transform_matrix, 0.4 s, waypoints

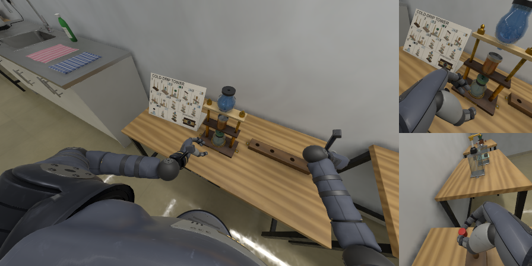R 617 -447 891, 75 -24 -62, -30 -95 0, 4, tips 15 32 124, 16 59 125, 7 44 65, -10 41 58, -21 40 52. L 420 121 911, 47 -61 -64, -79 -62 0, 37, tips 15 -21 124, 24 -73 126, 6 -73 125, -10 -40 66, -22 -39 59. Base. Camera 119 26 1453, 56 21 -80, 35 -94 0
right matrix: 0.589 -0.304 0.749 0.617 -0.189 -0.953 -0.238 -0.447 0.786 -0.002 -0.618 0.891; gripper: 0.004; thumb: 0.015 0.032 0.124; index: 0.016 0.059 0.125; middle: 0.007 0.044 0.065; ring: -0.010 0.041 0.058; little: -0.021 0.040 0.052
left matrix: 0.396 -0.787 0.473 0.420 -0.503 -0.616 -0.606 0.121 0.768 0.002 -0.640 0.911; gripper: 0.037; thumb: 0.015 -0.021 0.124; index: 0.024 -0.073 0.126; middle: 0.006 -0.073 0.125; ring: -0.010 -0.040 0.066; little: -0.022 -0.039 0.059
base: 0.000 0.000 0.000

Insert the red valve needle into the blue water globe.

right matrix: 0.588 -0.305 0.749 0.618 -0.189 -0.952 -0.240 -0.447 0.787 -0.001 -0.617 0.961; gripper: 0.000; thumb: 0.017 0.047 0.119; index: 0.018 0.046 0.120; middle: 0.007 0.045 0.063; ring: -0.011 0.042 0.056; little: -0.021 0.041 0.051
left matrix: 0.396 -0.787 0.472 0.420 -0.503 -0.616 -0.606 0.121 0.768 0.002 -0.640 0.911; gripper: 0.038; thumb: 0.016 -0.020 0.124; index: 0.025 -0.073 0.125; middle: 0.007 -0.073 0.125; ring: -0.010 -0.040 0.065; little: -0.021 -0.039 0.059
